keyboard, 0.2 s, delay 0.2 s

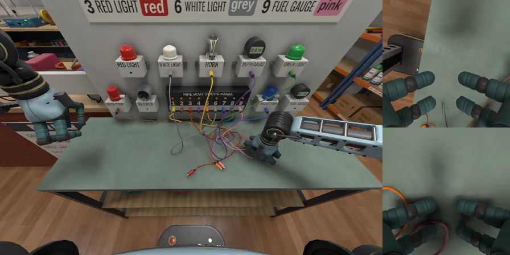R 301 502 294, 16 98 13, 65 -1 -76, 22, tips 19 -19 109, 19 19 109, -19 19 109, -19 -19 109. L -327 281 231, 0 100 0, -27 0 96, 25, tips 19 21 109, 19 -21 109, -19 -21 109, -19 21 109. Base. Head 0 48. Camera 502, 0 74 67, 100 0 0

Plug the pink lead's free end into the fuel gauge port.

R> r6 s1 e1
